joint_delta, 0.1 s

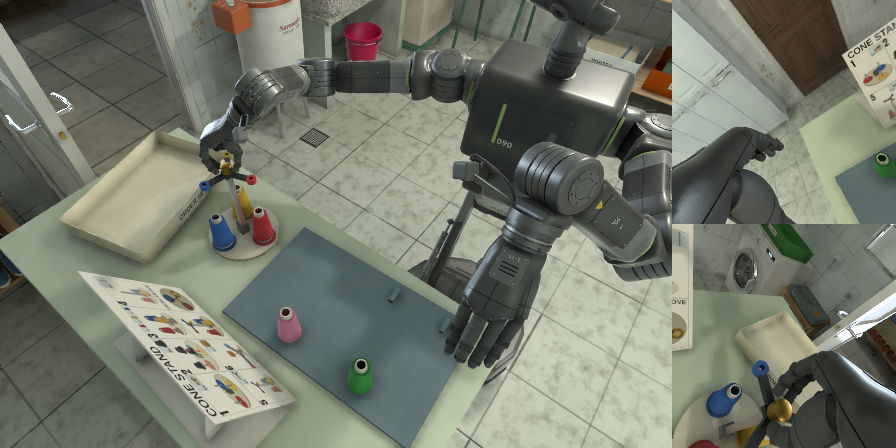R joints 73 67 -46 89 44 -105 64, 483 -544 246, 0 0 -100, 49 -87 0, 27, tips 14 25 124, 25 68 126, 6 67 125, -9 40 60, -21 40 54. L joints 95 8 -46 65 43 -105 37, 603 71 380, 0 0 -100, -100 0 0, 96, tips 15 12 123, 21 -106 124, 4 -106 125, -13 -107 122, -28 -104 102. Torso joints 339. Camera 938 78 941, -51 -36 -78, -56 83 -1

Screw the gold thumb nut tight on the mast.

R478580508510659679239501t501499500i499501500m500501500r500500503l500500503 L502499500498500500499500 T499
